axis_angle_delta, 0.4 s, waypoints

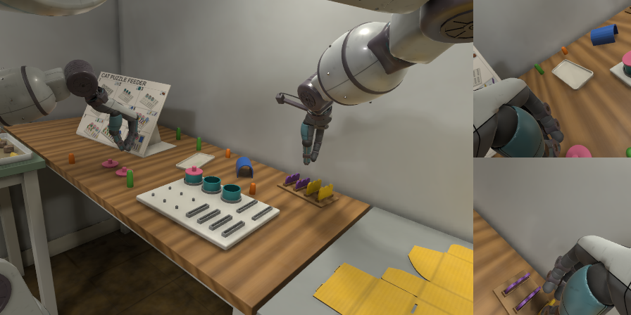R 722 -321 138, 1 0 -100, 100 6 1, 18, tips 21 39 153, 34 77 155, 9 78 154. L 500 233 100, 0 1 -100, -99 12 0, 0, tips 22 -52 151, 33 -64 153, 9 -65 153. Base. Camera -222 -571 473, 83 44 -35, 49 -87 8

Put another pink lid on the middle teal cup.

right position: 0.0 0.0 -0.1; gripper: 1.8; thumb: 0.0 0.0 0.0; index: 0.0 0.0 0.0; middle: 0.0 0.0 0.0
left position: -0.2 -0.1 -0.6; rotation: -0.02 0.00 -1.00 2.0; gripper: 0.0; thumb: 0.0 0.5 0.2; index: 0.0 -0.3 0.1; middle: 0.0 -0.2 0.1
base: 0.0 0.0 0.0
